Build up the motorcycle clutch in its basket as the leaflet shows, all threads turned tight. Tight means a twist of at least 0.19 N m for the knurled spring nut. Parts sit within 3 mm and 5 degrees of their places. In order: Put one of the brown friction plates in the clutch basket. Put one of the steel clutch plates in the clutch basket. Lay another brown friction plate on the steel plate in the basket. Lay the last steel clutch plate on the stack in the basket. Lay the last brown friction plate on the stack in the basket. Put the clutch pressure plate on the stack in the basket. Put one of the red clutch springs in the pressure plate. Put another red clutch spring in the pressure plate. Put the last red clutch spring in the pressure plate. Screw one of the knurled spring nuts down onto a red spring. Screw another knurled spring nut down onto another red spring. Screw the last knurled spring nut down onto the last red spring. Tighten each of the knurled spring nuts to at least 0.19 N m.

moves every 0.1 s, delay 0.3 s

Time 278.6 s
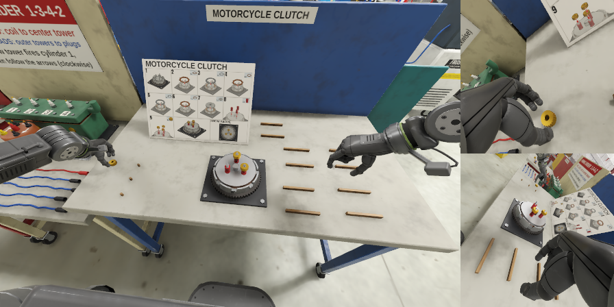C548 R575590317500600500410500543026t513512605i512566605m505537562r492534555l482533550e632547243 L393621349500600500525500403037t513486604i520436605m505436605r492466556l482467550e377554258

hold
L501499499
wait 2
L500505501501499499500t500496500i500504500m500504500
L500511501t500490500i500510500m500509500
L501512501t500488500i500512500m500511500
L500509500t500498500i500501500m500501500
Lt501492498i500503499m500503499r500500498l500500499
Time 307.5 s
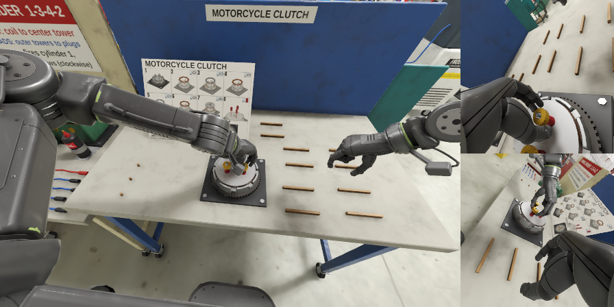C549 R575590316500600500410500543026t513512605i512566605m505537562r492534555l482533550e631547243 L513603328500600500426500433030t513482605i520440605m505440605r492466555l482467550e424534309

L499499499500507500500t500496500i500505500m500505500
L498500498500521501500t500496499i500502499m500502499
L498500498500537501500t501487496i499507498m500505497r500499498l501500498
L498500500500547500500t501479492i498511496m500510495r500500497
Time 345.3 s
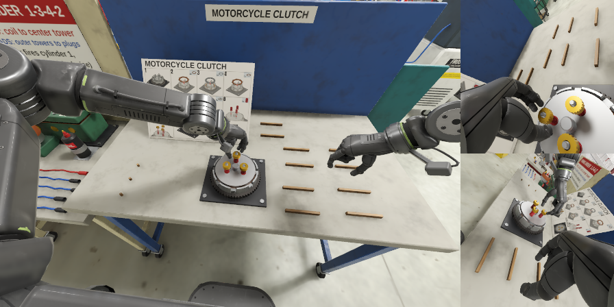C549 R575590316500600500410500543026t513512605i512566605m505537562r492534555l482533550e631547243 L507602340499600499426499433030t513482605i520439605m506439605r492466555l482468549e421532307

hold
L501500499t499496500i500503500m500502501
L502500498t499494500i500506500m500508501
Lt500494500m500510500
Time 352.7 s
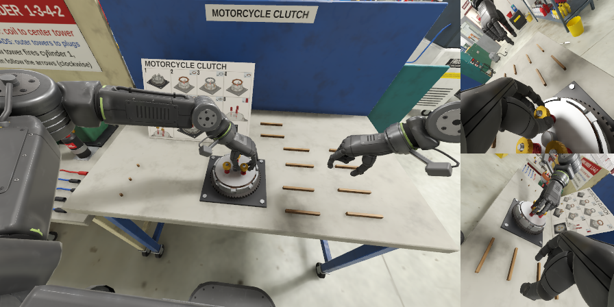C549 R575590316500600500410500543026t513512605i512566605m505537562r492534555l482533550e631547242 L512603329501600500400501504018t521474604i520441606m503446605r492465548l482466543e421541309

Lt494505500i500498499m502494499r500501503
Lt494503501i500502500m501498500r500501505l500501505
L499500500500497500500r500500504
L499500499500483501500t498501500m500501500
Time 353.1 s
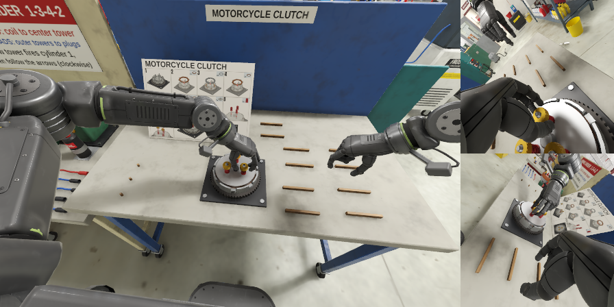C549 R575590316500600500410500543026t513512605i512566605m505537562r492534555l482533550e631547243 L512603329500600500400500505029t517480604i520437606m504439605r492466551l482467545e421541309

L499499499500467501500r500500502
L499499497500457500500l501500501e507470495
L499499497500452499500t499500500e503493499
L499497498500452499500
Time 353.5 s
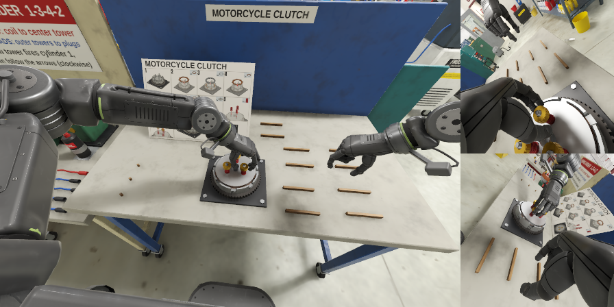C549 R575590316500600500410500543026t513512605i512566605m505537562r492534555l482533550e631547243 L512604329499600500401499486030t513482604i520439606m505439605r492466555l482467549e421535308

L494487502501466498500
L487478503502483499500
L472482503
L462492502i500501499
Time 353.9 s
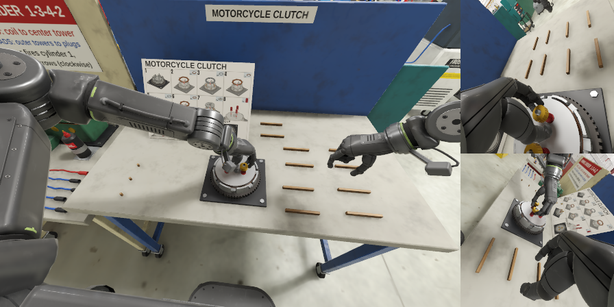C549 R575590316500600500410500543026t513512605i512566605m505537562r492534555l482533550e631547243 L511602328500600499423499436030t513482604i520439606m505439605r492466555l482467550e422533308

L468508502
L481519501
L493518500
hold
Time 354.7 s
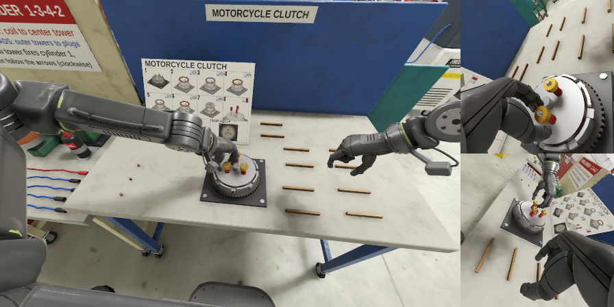C549 R575590316500600500410500543026t513512605i512566605m505537562r492534555l482533550e631547243 L499603330500600500426500433030t513482604i520440605m505439605r492466555l482467550e411536303

L501499499t500495500i500507500m501508500
L501499498i500509500m500510500
Lt500496500i500504500m500505500
L499499497t500496500i499498500m500499500
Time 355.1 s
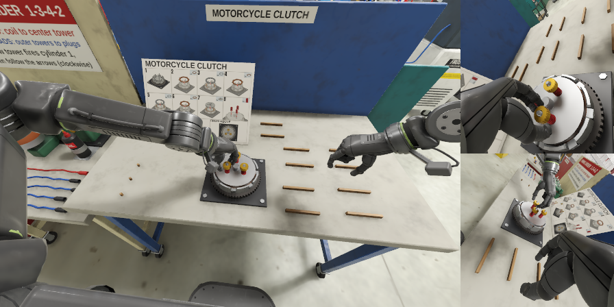C549 R575590316500600500410500543026t513512605i512566605m505537562r492534555l482533550e631547243 L499603330500600500426500433025t513479604i520442605m506441605r492466555l482467550e411536303

L498499497500502500500t500499500
L497500497500513500500t501490497i499508498m500508497r500500499
L498500498499525500500t502480492i498515496m499514495r500500498l500500498
L498500499499532500500t502479491i498516495m499515494r500500497e499492497
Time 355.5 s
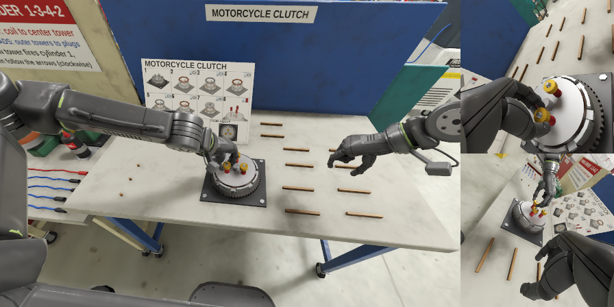C549 R575590316500600500410500543026t513512605i512566605m505537562r492534555l482533550e631547243 L500603329500600501425500433020t513476605i520442605m505443606r492466555l482467550e411536303

L499499499500533500500t501478491i498517495m499515494
L499499499501532499500t500475489i498518494m500515493r500500498l501500498
L499499499500531499500t498474488i498518494m501516493r500500498
L498499499500529499500r500500498l500500498
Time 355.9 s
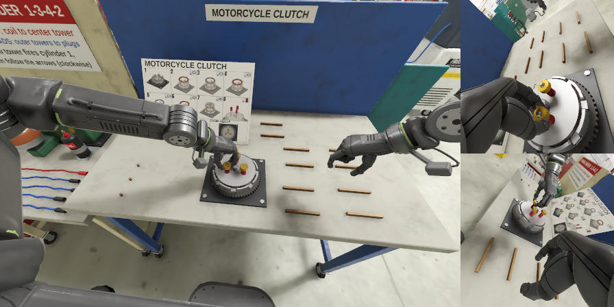C549 R575590316500600500410500543026t513512605i512566605m505537562r492534555l482533550e631547242 L499603329499600500407499462015t516473603i520444605m504445605r492466553l482467548e410534301

L498499499500526500500t497475488m501514494r500500498l500500498
L498499497500518500500t495476489i497516494m500513494r500500498
Lt493478490m500512495r500500498l500500498
Lt492479491i497516494m501511495l500499498
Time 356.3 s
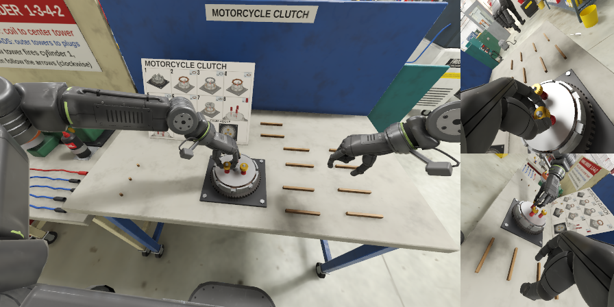C549 R575590316500600500410500543026t513512605i512566605m505537562r492534555l482533550e631547242 L499603330500600501400500497014t519472603i521445606m505447605r492467551l482467546e410540303

Lt492481492i497515495m501510496r499499499
Lt491481492
Lt496487495i497511497m500507497r500499499
Lt498495499i499504499m500503499r501500500
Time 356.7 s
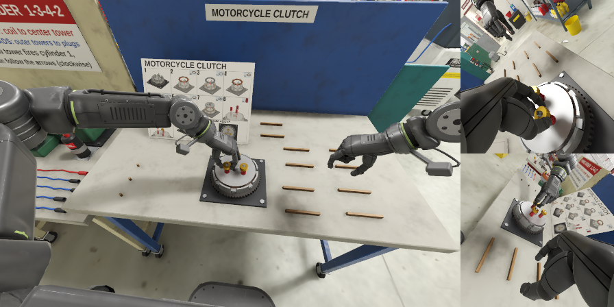C549 R575590316500600500410500543026t513512605i512566605m505537562r492534555l482533550e631547242 L499603330500600501400500505014t518472603i521444606m504447605r492466549l482466543e410542303

Lt501500500i501500500m500499500
Lt501501500i501499500r500501501
Lt500501500i501499500m501498500
Lt500502500i500498500m501498500
L499500498t499506500i500495499m501495499r500500501l500500501
Lt497506500i499496499m501495499r500500503l500501503
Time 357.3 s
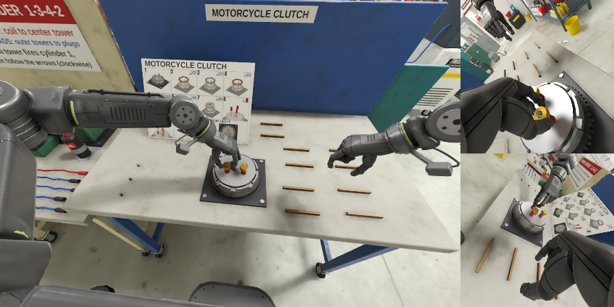C549 R575590316500600500410500543026t513512605i512566605m505537562r492534555l482533550e631547242 L499603330500600501400500505018t519474604i522442606m503444606r492467549l482466543e410542303

Lt496506501i499498500m501496499
Lt496503501m501498500l500501505
Lt497502500i499501500m501500500r499499503
hold
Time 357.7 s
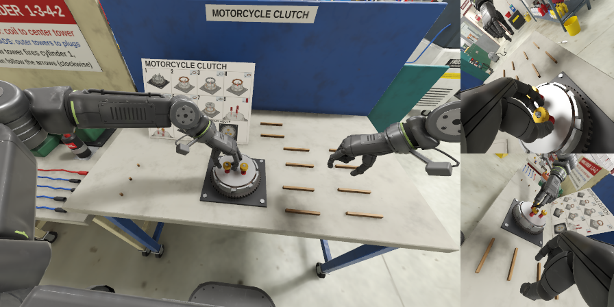C549 R575590316500600500410500543026t513512605i512566605m505537562r492534555l482533550e631547243 L499603330500600500400500505029t516480604i521438605m505439605r492467551l482467546e410542304

Lm500501500r500499503
Lt499500500r500500502l500500501
hold
hold
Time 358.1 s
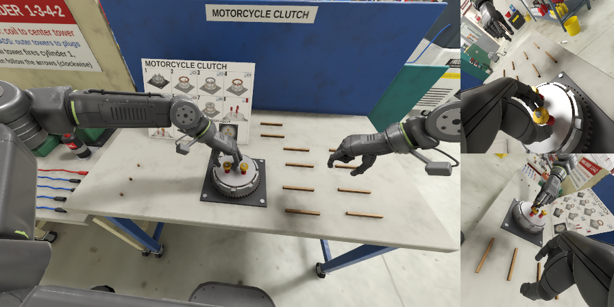C549 R575590316500600500410500543026t513512605i512566605m505537562r492534555l482533550e631547243 L499603330500600500400500505030t513482604i520439605m505439605r492466555l482467549e410542304

L500499499500494500500
L501499499500487500500
L501500499500473500500e503475496
L500500499500461500500e505469495
L500499498500453500500e504480497
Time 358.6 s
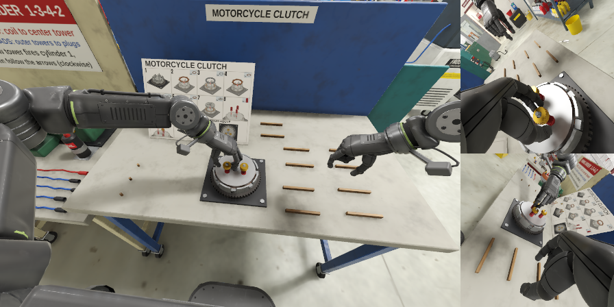C549 R575590316500600500410500543026t513512605i512566605m505537562r492534555l482533550e631547243 L500603330500600500400500498030t513482604i520439605m505439605r492466555l482467550e410541303

L500498497500450499500
L501498499501462499500
L501498501502479498500
L500499501
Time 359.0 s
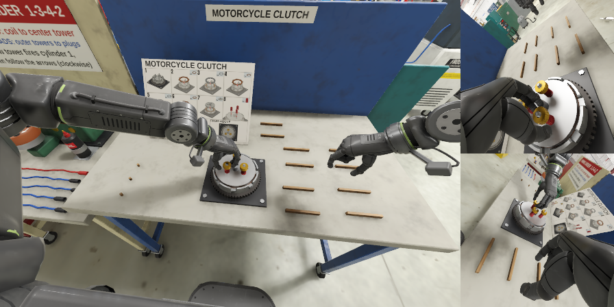C548 R575590316500600500410500543026t513512605i512566605m505537562r492534555l482533550e631547243 L499603329498600499415498448030t513482604i520439605m505439605r492466555l482467550e411533302

hold
hold
Lt500499500i500501500m500501500
Lt500496500i500505500m500505500
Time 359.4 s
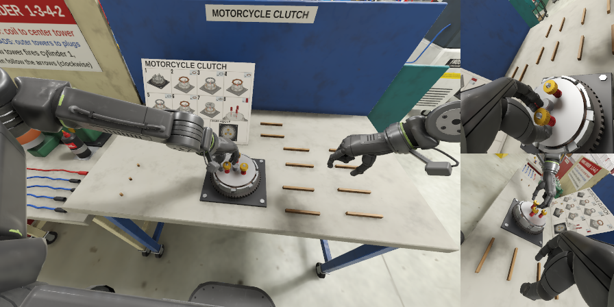C549 R575590316500600500410500543026t513512605i512566605m505537562r492534555l482533550e631547243 L500603330500600501426500433030t513482604i520439605m505439605r492466555l482467550e412534303

hold
Lt500496500i500505500m500505500
Lt500496500i500505500m500505500
Li500505500m500505500
Lt500501500i500501500m500501500
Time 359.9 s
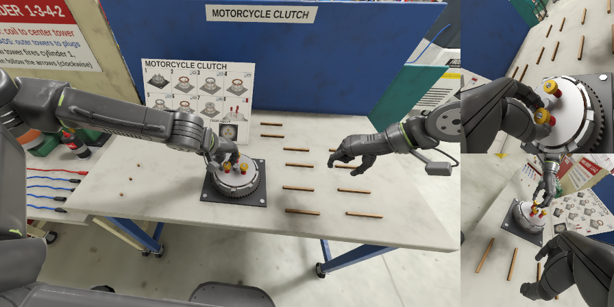C549 R575590316500600500410500543026t513512605i512566605m505537562r492534555l482533550e631547243 L500603330500600501426500433020t513477604i520445605m505445605r492466555l482467550e412534303

Lt501491498i499504499m500504498r500500499
L498500498t502478492i498510496m499510495r500500498l501500498
Lt503469486i498515494m499515493
Lt503471487i498515494r500500498
Li497517494m500516493r500500498l501500498
Lr500500498
Lr500500498l500500498
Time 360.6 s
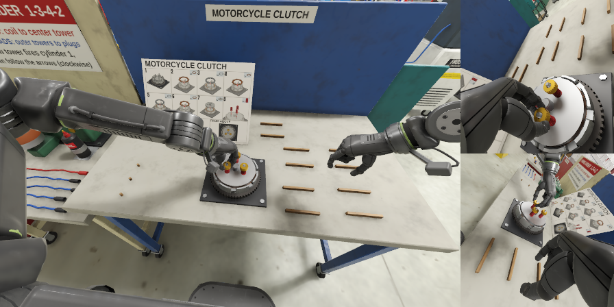C549 R575590316500600500410500543026t513512605i512566605m505537562r492534555l482533550e631547243 L500603330500600501426500433015t513474604i521446605m504446605r492466553l482467548e412534303

Lt503472487r500500498l500500498
hold
Lr500500498l500499498
L499499498500507500500
L499500498499517501500
L498500498499525500500r500499498l500499499
L498500498500527500500
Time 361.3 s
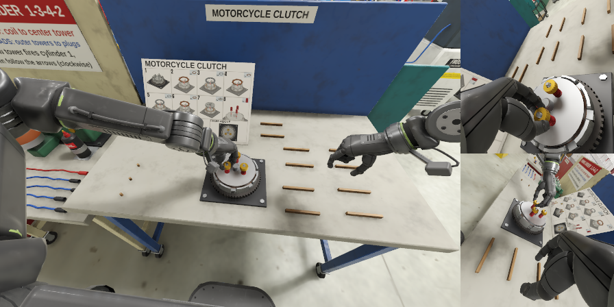C549 R575590316500600500410500543026t513512605i512566605m505537562r492534555l482533550e631547243 L500603330500600501425500433015t513474604i520446605m505446605r492466550l482467545e411534303

L499499498500528499500
L499499497500528500500t498473488i498518493m499514493r500499499l500499499
L499499497500528500500
L499499497500528500500t494473487i498519492
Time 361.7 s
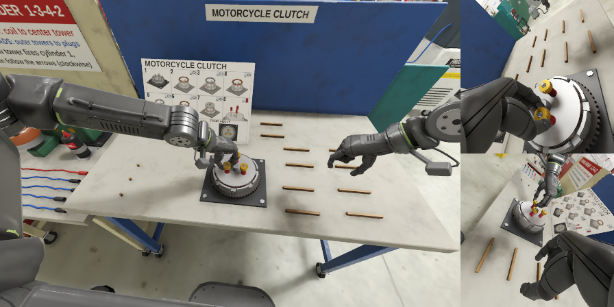C549 R575590316500600500410500543026t513512605i512566605m505537562r492534555l482533550e631547242 L499603330500600500410500457015t517474604i519445606m505447605r492466548l482466543e410533301

L499499497500521499500
L500499497500512499500t491475488i498520492r499499500
hold
Lt490475488i499518493m502514493
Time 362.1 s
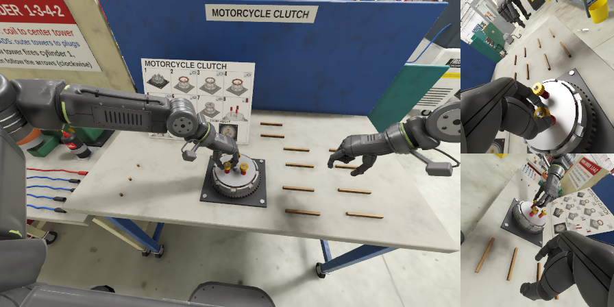C549 R575590316500600500410500543026t513512605i512566605m505537562r492534555l482533550e631547242 L500603330499600500401499490013t520472603i519445605m502449605r492465547l482465543e410539303

hold
Lt490478491i499515495m502512494
Lt495491497i500506498m500505498
Lt500500499i500499500m499500500
L498499498t500501500m499499500
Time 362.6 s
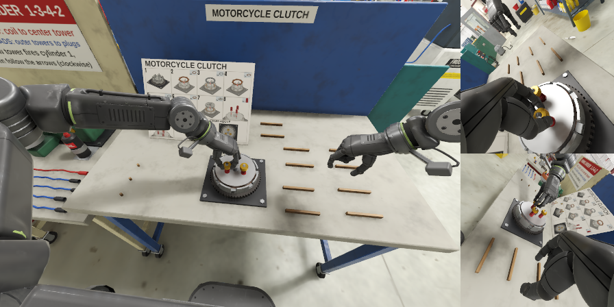C549 R575590316500600500410500543026t513512605i512566605m505537562r492534555l482533550e631547243 L500603330500600500400500496013t520473604i519446605m504448605r491464547l482465543e410540303

Lt500501500i499498500m499498500
Lt499502500i500498500m500498500
Lt499505500i500496500m500496500
Lt496507501i500495500m501494500r500500503l500501501
Lt494506501i501497500m501494500r500501504l501502504
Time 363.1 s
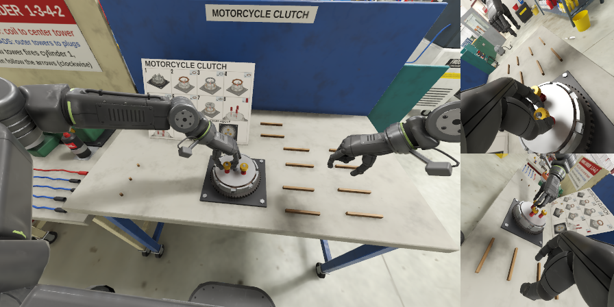C549 R575590316500600500410500543026t513512605i512566605m505537562r492534555l482533550e631547243 L500603330500600500400500496018t521475604i519443605m502445605r491464547l482465543e410540303

Lm503497500r500502506l500501503
Lt496502500l501501505
Lr500500503
Lt498500500r500500502l501501503
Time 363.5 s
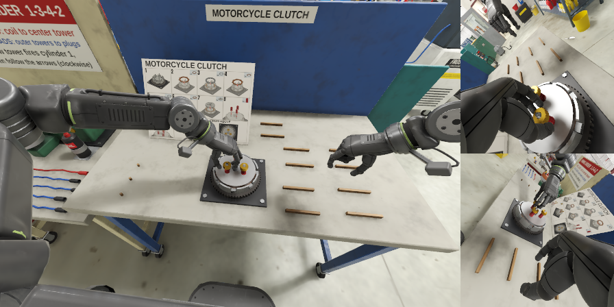C549 R575590316500600500410500543026t513512605i512566605m505537562r492534555l482533550e631547243 L500603330500600500400500496030t515481604i520439605m503439605r491465551l482466546e410540303

Lt499500500
Ll500500501
Lr500500501l500500501
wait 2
L503489504500493500500e505487500
L508480511500486500500
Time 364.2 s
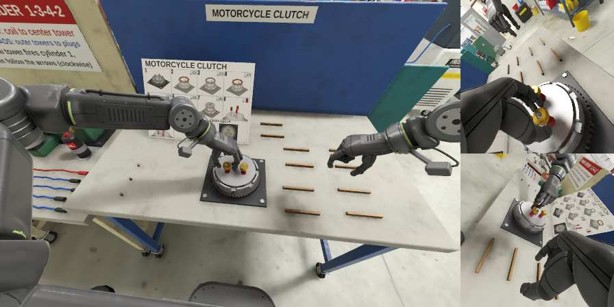C549 R575590316500600500410500543026t513512605i512566605m505537562r492534555l482533550e631547243 L500603330500600500400500496030t513482604i520439605m505439605r491466555l482467550e410540303

L515481521500480500500
L520492527501479500500
L517508523501481500500
L512518515501485500500
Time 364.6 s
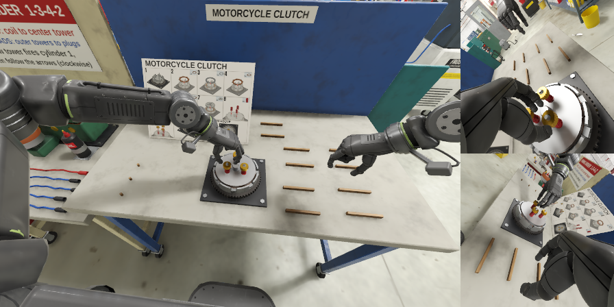C549 R575590316500600500410500543026t513512605i512566605m505537562r492534555l482533550e631547243 L502598334500600500402500482030t513482604i520439605m505439605r491466555l482467550e413534304

L505516507500490500500
L501509502
hold
L499500499501500499500
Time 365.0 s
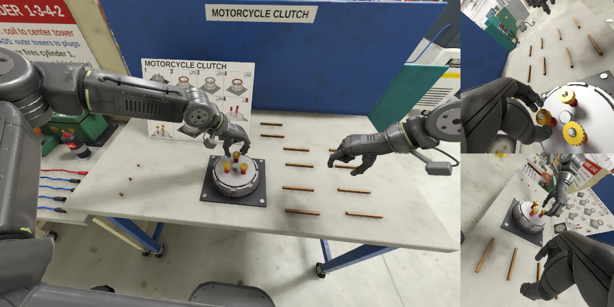C549 R575590316500600500410500543026t513512605i512566605m505537562r492534555l482533550e631547243 L507602340499600500407499463030t513482604i520439605m505439605r491466555l482467550e421531307

hold
hold
L498504498t500498500i500503500m500503500
L498509497t500496500i500505500m500505500e504501502
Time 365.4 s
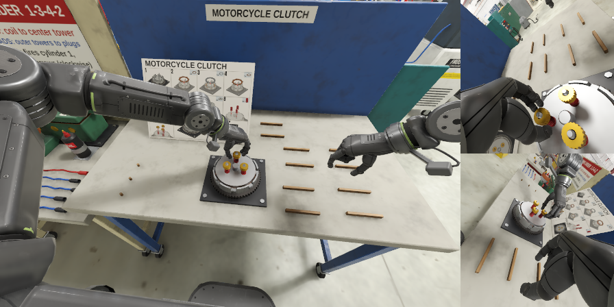C549 R575590316500600500410500543026t513512605i512566605m505537562r492534555l482533550e631547243 L507603341500600500408500462030t513482604i520439605m505439605r491466555l482467550e421532307

L498508497t500496500i500505500m500505500
Lt500496500i500505500m500505500
Lt499496500i500505500m500505500
Lt499496500i500505500m500505500
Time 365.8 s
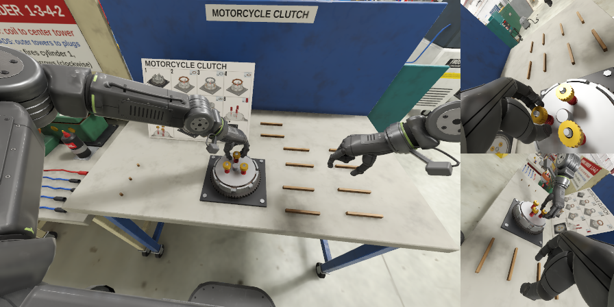C549 R575590316500600500410500543026t513512605i512566605m505537562r492534555l482533550e631547243 L507606340500600500408500462023t513479604i520443605m505443605r491466555l482467550e422532307

Lt500496500i500506500m500505500
L499500499500502500500t500496500i500500499m500500499
L498500499500510501500t500499500i499502499m500502499
L498499499500520500500t501488496i498507497m500507497r500500499l500500499
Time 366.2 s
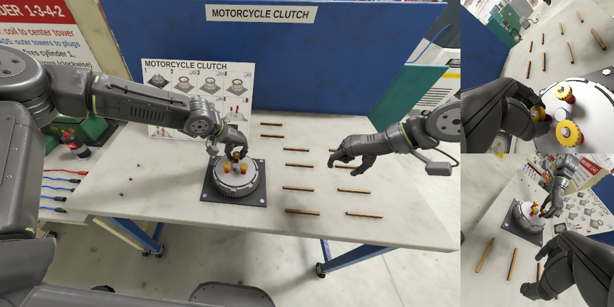C549 R575590316500600500410500543026t513512605i512566605m505537562r492534555l482533550e631547243 L507606340500600500408500462015t512475604i520448606m505447606r491466555l482467550e422532307

L498499499500526500500t503477490i498514495m499513494r500500497l500500498
L498499499500528499500t504471486i497518493m499516492l501500498
L499498499500529499500t502473486l501499498
L499498499500529500500t500474487r500500498l501499498
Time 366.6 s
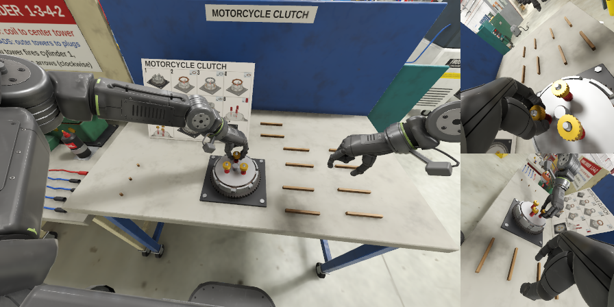C549 R575590316500600500410500543026t513512605i512566605m505537562r492534555l482533550e631547243 L507606340499600500402499481010t514472604i520449605m505449605r491466554l482467549e420538308

L499498498500530500500r500500498e513518507
L499498498500528500500t497474487i499518493r500500498l500500498
L499497498500519500500
Lt493475487m500512494r500500498l500500498
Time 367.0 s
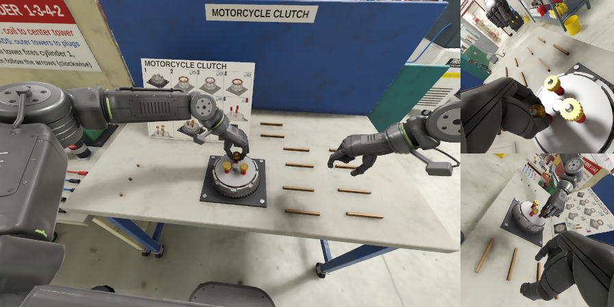C549 R575590316500600500410500543026t513512605i512566605m505537562r492534555l482533550e631547242 L507606340500600500401500517008t518470603i518448605m505451604r491466552l482466547e422547310

L498497497500503500500t491474487i496515494r500499498
hold
Lt490474487r500499498l500499499
Lt496480492i497511496m500509496
